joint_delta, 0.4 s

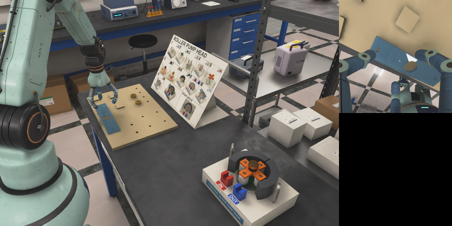R joints -34 28 113 -6 35 145, 368 252 81, 0 0 -100, -29 -96 0, 75, tips 0 -46 147, 40 23 146, -39 23 146. Torso joints 302. Base. Camera -112 -650 691, 58 58 -58, 70 -72 -3

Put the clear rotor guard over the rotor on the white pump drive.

R476530470496502543501t500500500i500500500m500500500 B500500500
